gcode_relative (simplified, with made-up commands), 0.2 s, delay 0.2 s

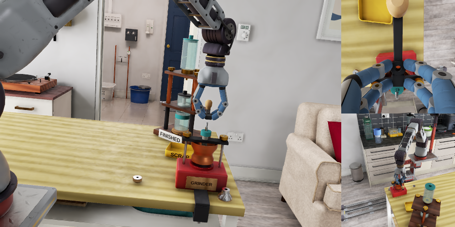R 703 -458 212, 0 -1 -100, -6 -100 1, 16, tips 18 -16 146, 18 16 146, -18 16 146, -18 -16 146. Base. Camera -230 -342 454, 96 0 -26, 3 -100 10

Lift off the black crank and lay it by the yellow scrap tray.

G91 G1 X12.6 Y-0.9 Z-32.6 A0.0 B-0.2 C-2.9 S1.0
